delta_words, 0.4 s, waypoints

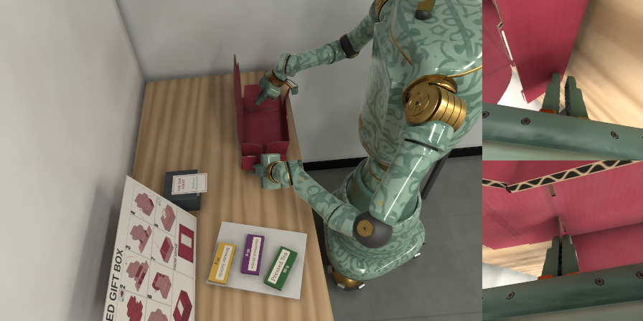R -18 1051 1140, -57 82 1, 0 1 -100, 2. L -32 1048 798, -49 64 59, -3 66 -75, 9. Base. Camera 1099, -6 78 62, 100 8 0

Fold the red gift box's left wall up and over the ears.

R down 6 near 1 tipaway 1 ccw 1 tipright 1 close 2 L right 1 up 29 away 54 tipaway 8 open 41 B500500500
